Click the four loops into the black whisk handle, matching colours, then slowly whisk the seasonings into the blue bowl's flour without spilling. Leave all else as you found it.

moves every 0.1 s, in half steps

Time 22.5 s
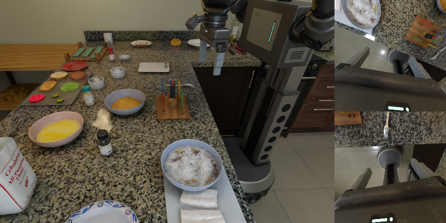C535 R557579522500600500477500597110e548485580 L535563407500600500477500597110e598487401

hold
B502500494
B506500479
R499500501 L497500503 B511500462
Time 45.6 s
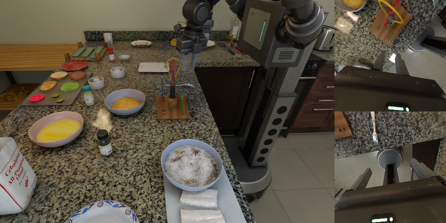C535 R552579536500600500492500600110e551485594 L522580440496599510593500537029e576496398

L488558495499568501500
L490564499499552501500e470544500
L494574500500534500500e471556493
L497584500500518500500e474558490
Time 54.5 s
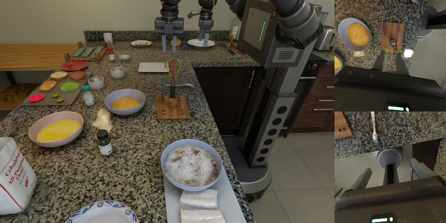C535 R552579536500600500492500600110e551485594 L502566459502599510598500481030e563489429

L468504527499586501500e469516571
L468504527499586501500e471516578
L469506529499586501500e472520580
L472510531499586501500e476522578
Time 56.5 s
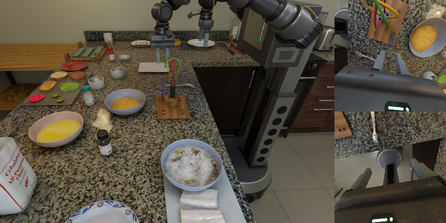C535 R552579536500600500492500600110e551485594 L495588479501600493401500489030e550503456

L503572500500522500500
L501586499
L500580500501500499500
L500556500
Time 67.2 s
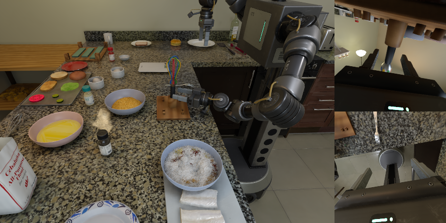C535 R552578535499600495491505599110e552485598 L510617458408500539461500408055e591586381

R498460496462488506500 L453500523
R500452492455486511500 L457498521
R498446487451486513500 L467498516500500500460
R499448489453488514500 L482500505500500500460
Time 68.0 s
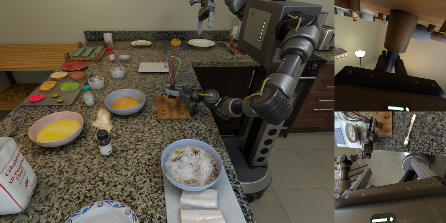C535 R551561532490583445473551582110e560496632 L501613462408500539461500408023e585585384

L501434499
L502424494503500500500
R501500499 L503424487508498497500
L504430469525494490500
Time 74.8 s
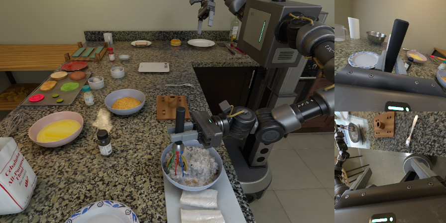C535 R551560532490582444472552581110e560496633 L502589350403500475475500597022e623557360

L543498461
L552500471
L557498484
L559498497
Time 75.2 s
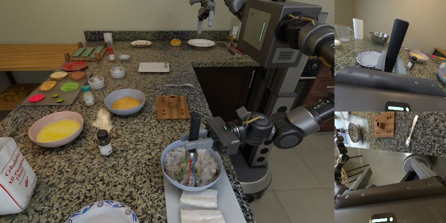C535 R551560532490582444472552581110e560496633 L512589344403500475475500597022e631553359

L557500514
L554500527
L546498538
L535498548
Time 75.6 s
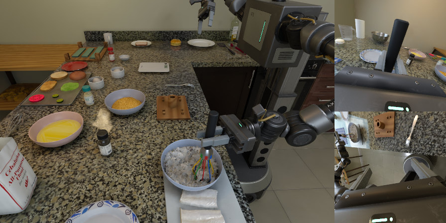C535 R551560532490582444472552581110e560496633 L522589348403500475475501597022e638550359

L524500554
L512500559
L496500558
L482500556
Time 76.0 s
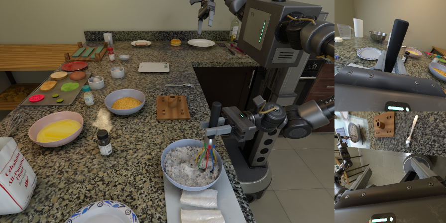C535 R551560532490582444472551581110e560496633 L525589359403500475475501597022e638550359

L469498553
L459498543
L449498533
L443500522
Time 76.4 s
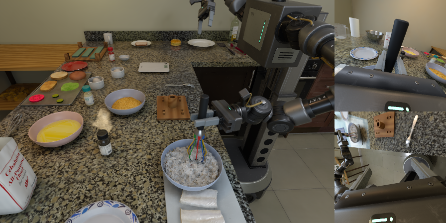C535 R551560532490582444472551581110e560496633 L518588368403500475475501597022e631555359

L441500506
L443500492
L448498478e466504505
L453500466
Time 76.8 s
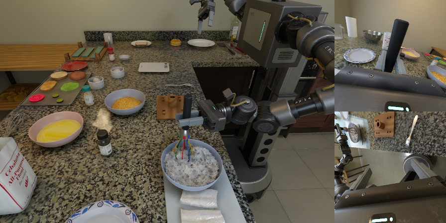C535 R551560532490582444472551581110e560496633 L506589367403500475475500597022e623558360

L462498455
L474500448
L490498443
L502498440
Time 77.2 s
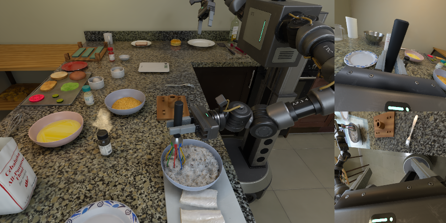C535 R551560532490582444472552581110e560496633 L500589357403500475475500597022e621558361

L515498444
L525498450
L526498464
L516498482
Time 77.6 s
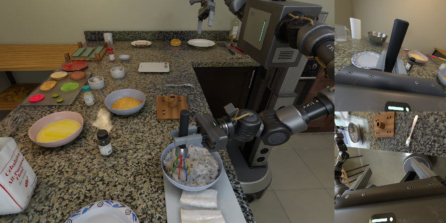C535 R551560532490582444472552581110e560496633 L504589347403500475475500597022e625556360

hold
L500500500
hold
hold
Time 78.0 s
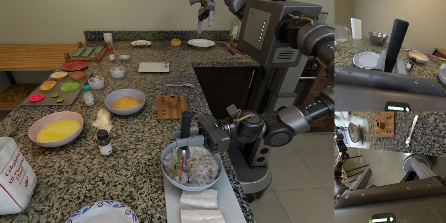C535 R551560532490582444472552581110e560496633 L505589346403500475475500597022e625556360

hold
hold
hold
L519498490
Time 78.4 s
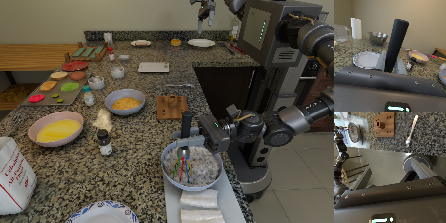C535 R551560532490582444472551581110e560496633 L505589346403500475475500597022e625556360

L540498482
L557498484
L561498495
L559500509
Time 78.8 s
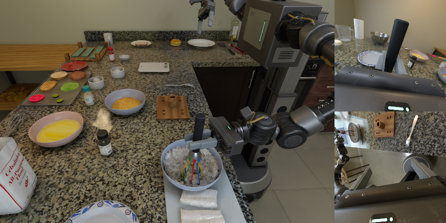C535 R551560532490582444472551581110e560496633 L514589344403500475475500597022e632552359

L554500521
L546500536
L537498546
L527500554
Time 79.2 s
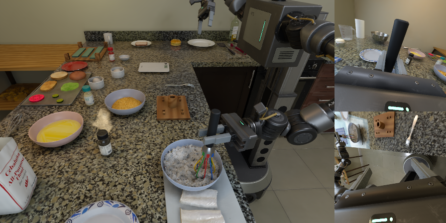C535 R551560532490582444472552581110e560496633 L524589350403500475475501597022e638549359

L513500557
L499500558
L485500559
L471500554
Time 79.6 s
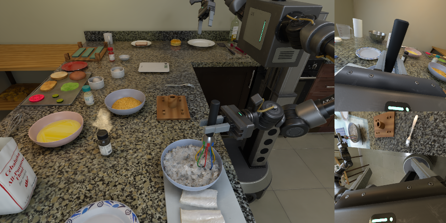C535 R551560532490582444472551581110e560496633 L525589361403500475475501597022e637551359

L462498546
L451498534
L446498524
L441498509
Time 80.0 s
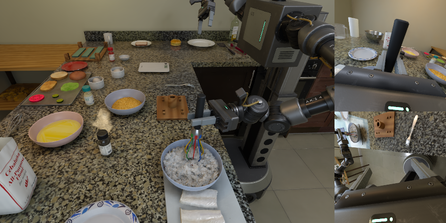C535 R551560532490582444472551581110e560496633 L515589368403500475475501597022e629556360

L443498495e459506504
L445498481e463504505
L450498469
L462502458
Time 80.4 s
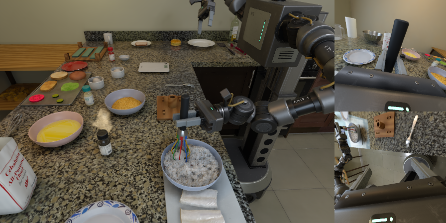C535 R551560532490582444472552581110e560496633 L504588365403500475475501597022e622558361

L473500449
L485498444
L498498442
L512498441
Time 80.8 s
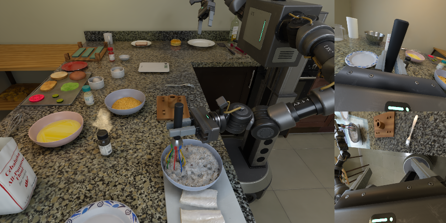C535 R551560532490582444472552581110e560496633 L500589355403500475475500597022e621557361

L524498446
L537500455
L546500463
L554500476
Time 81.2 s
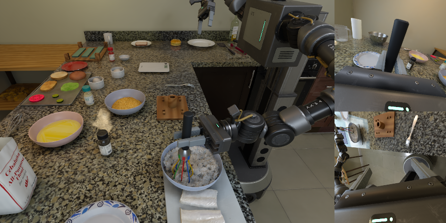C535 R551560532490582444472552581110e560496633 L507589345403500475475500597022e627555360

L557498490
L558502507
L554502521
L543506536
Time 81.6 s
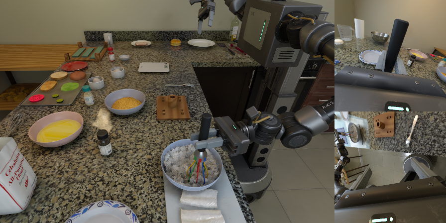C535 R551560532490582444472552581110e560496633 L518589346403500475475500597022e635551359

L530504548
L510506555
L492504557
L470502551
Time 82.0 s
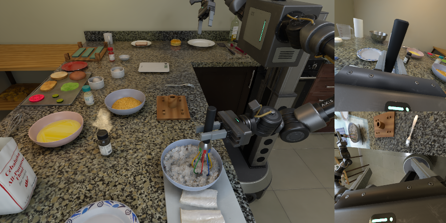C535 R551560532490582444472551581110e560496633 L521590355403500475475501597022e635552359

L457500542
L448498526
L443498513
L442498496
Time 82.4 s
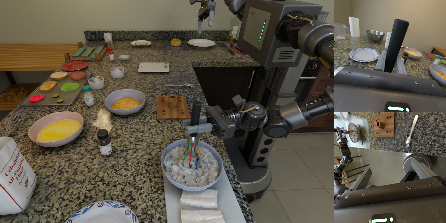C535 R551560532490582444472551581110e560496633 L512590361403500475475501597022e628556360

L448498480e462504504
L460498464e473498503
L473494452
L494494444
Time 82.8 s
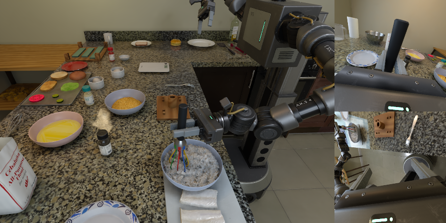C535 R551560532490582444472552581110e560496633 L503590355403500475475500597022e622557360

L511494443
L528492450
L542494462
L553498477
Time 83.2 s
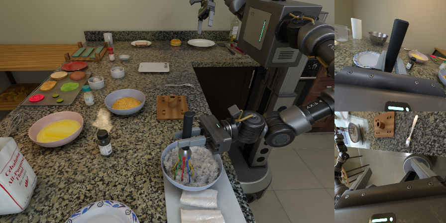C535 R551560532490582444472551581110e560496633 L507589345403500475475500597022e627555360

L558502492
L556504510
L548504527
L537504543
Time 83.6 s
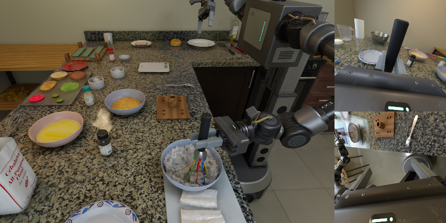C535 R551560532490582444472551581110e560496633 L518589346403500475475500597022e634552359

L520504553
L498504557
L476502551
L458500532
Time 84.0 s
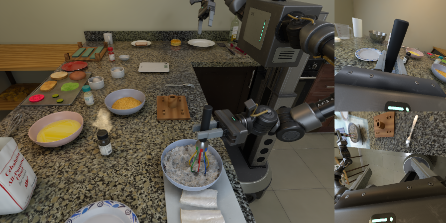C535 R551560532490582444472552581110e560496633 L519590357403500475475501597022e633553359

L453500514
L468500503
hold
L500496500
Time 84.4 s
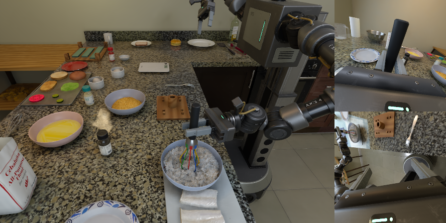C535 R551560532490582444472551581110e560496633 L512590358403500475475500597022e629555360

hold
L500498500
hold
hold
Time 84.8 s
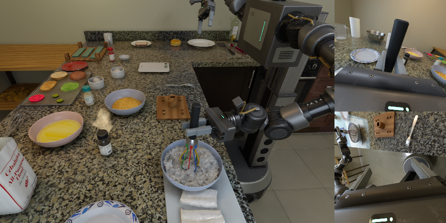C535 R551560532490582444472551581110e560496633 L512590358403500475475500597022e629555360

L499500499
hold
hold
hold
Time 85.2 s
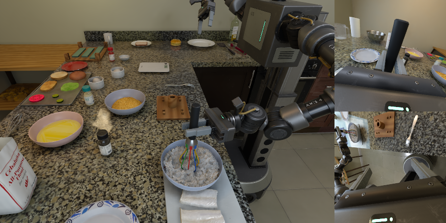C535 R551560532490582444472551581110e560496633 L512590358403500475475500597022e628555360

hold
hold
hold
hold
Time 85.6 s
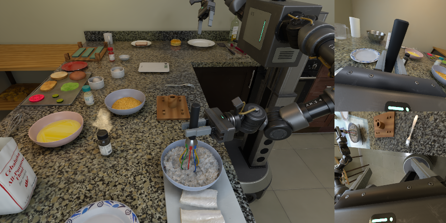C535 R551560532490582444472552581110e560496633 L512590358403500475475500597022e628555360

L489500482
L481500464
L491498450
L513498450
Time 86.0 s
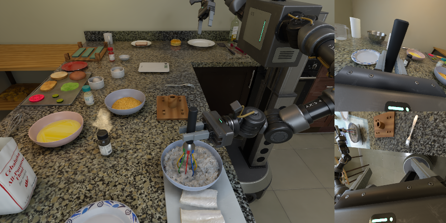C535 R551560532490582444472552581110e560496633 L509590352403500475475500597022e628555360

L537496458
L552494474
L558494498
L556494518
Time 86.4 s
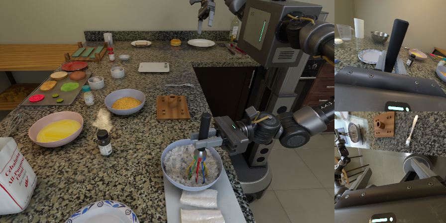C535 R551560532490582444472551581110e560496633 L518590347403500475475500597022e634552359

L545494537
L531496549
L513498557
L498500560
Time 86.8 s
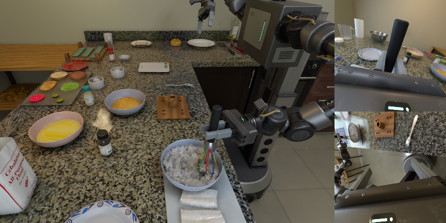C535 R551560532490582444472552581110e560496633 L525589355403500474474501597022e638550359

L478504555
L462506546
L448504529
L443504510
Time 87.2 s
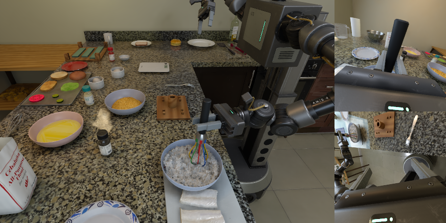C535 R551560532490582444472551581110e560496633 L519590364403500475475501597022e632554359

L447502485
L457502467
L482498451
L506498449
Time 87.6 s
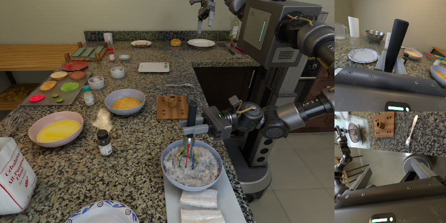C535 R551560532490582444472551581110e560496633 L510590359403500475475500597022e627556360

L532500459
L548500479
L551498508
L544498531
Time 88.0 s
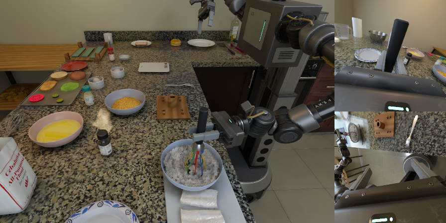C535 R551560532490582444472551581110e560496633 L518590354403500475475500597022e633553359

L524496551
L505496555
L481496555
L464494546e463516502
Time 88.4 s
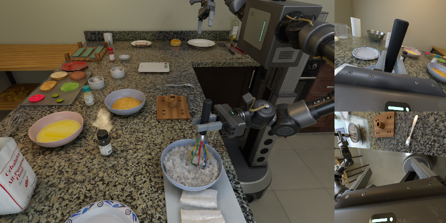C535 R551560532490582444472552581110e560496633 L520590364403500475475501597022e633554359

L449492533
L443492516
L443500495
L448502478
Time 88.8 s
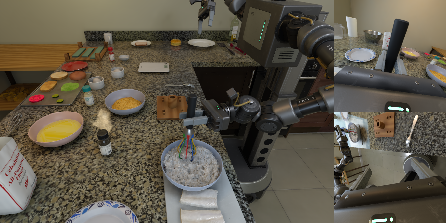C535 R551560532490582444472552581110e560496633 L509589368403500475475501597022e625557360

L458504460
L473504449
L494506444
L514504445
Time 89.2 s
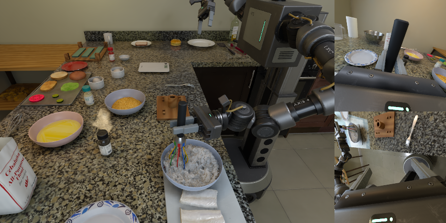C535 R551560532490582444472551581110e560496633 L503590359403500475475500597022e622558361

L534502456
L549500472
L554498500
L547498523
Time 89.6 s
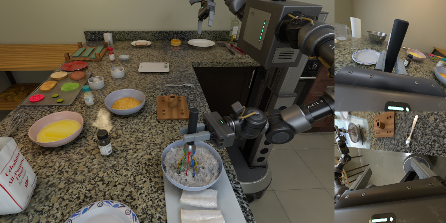C535 R551560532490582444472551581110e560496633 L511590353403500475475500597022e629555359

L525500544
L499500552
L473500545
L454498531
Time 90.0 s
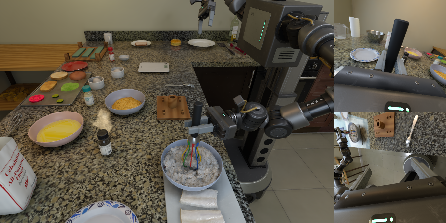C535 R551560532490582444472552581110e560496633 L513590362403500475475501597022e628556360

L444496506
L447494485e463504505
L458494466
L472492451
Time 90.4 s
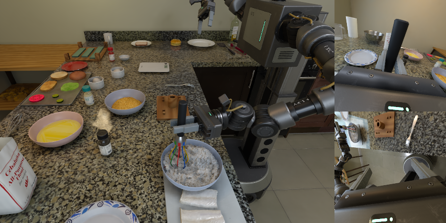C535 R551560532490582444472552581110e560496633 L502590360403500475475500597022e621557361

L490494443
L508494443
L527498449
L541502457
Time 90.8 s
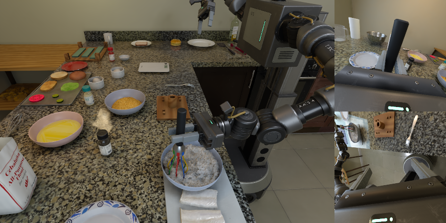C535 R551560532490582444472551581110e560496633 L503589349403500475475500597022e623556360

L552504469
L559504485
L558502501
L554500511
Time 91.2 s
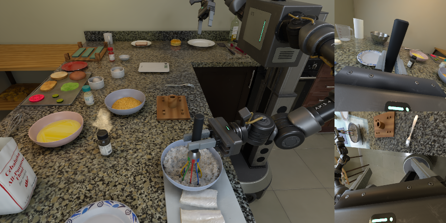C535 R551560532490582444472552581110e560496633 L514590345403500475475500597022e631553359

L533500511
L514500505
hold
L500500500
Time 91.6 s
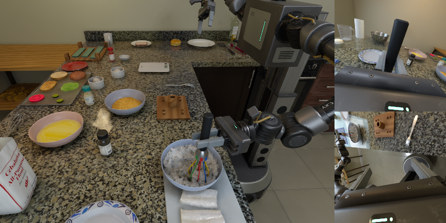C535 R551560532490582444472552581110e560496633 L518590346403500475475500597022e634552359

hold
hold
hold
hold
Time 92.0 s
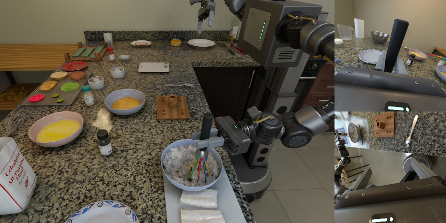C535 R551560532490582444472552581110e560496633 L518590346403500475475500597022e634552359

hold
L516500515
L532500531
L537498546
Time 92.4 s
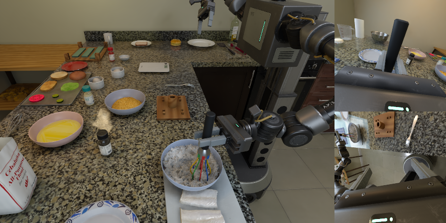C535 R551560532490582444472551581110e560496633 L521590349403500475475501597022e636551359

L527496554
L513496557
L498496560
L481496558
